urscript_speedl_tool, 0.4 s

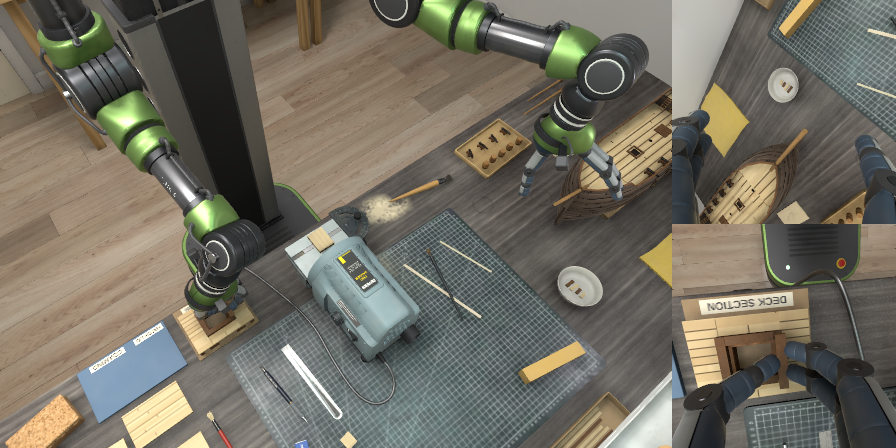R -217 882 355, 0 98 18, 80 -10 59, 3, tips 0 -12 144, 12 9 146, -12 8 146. L 408 682 489, 37 88 -29, -84 45 31, 126, tips 0 75 145, 12 -74 147, -12 -74 147. Base. Camera 934, 0 85 52, 100 0 0

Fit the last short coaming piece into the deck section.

speedl(in_tool([-0.003, -0.001, 0.020, 0.09, -0.02, -0.04]), a=5) # right
rq_move(255) # right
set_thumb([0.000, 0.000, 0.000]) # right
set_index([0.000, 0.000, 0.000]) # right
set_middle([0.000, 0.000, 0.000]) # right
speedl(in_tool([0.000, 0.000, 0.000, 0.00, 0.00, 0.00]), a=5) # left
rq_move(0) # left
set_thumb([0.000, 0.000, 0.000]) # left
set_index([0.000, 0.000, 0.000]) # left
set_middle([0.000, 0.000, 0.000]) # left
set_base([0.000, 0.000, 0.000])
